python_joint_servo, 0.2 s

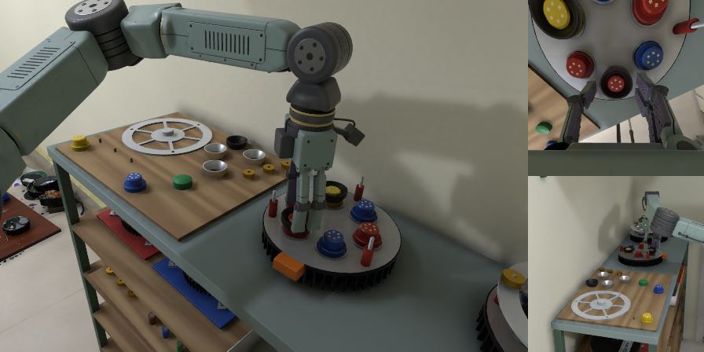R joints -30 110 82 107 69 92 -43, 637 -208 89, 0 0 -100, -59 -81 0, 64. Torso joints 618. Base. Camera 208 -468 433, 68 53 -50, 64 -76 7
arm.servo_j([-0.523, 1.915, 1.429, 1.870, 1.200, 1.599, -0.751])
arm.gripper.move(0.064)
torso.move(0.618)
base.move(0.000, 0.000, 0.000)

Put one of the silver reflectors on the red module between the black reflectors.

arm.servo_j([-0.545, 1.944, 1.388, 1.841, 1.161, 1.638, -0.732])
